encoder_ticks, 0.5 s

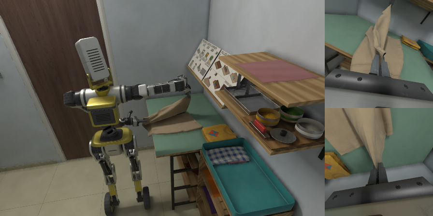R joints 46 99 -61 86 76 -66 77, 326 -674 997, 10 -36 -93, 99 15 6, 3. L joints 47 -3 -119 87 -54 -32 -63, 228 -257 857, 21 -95 -24, -96 -25 14, 3. Torso joints 480. Base. Camera -1136 -269 1826, 84 -9 -53, -14 -99 -5
2570,3172,1350,3023,2917,1296,2921,3,2586,2019,692,3037,1436,1685,1330,3,480,0,0,2048

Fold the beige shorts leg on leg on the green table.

2571,3169,1353,3021,2914,1291,2922,5,2587,2021,692,3038,1436,1686,1331,5,480,-55,1,2025
